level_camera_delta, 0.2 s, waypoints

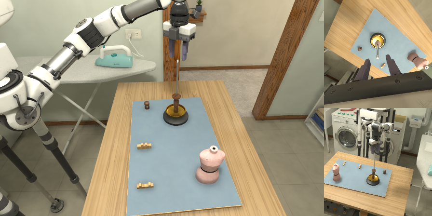R 57 334 701, 0 100 1, 81 0 -58, 45. Base. Camera 680, -1 65 76, 100 2 0

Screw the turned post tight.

R500503500500484500485 B500500500
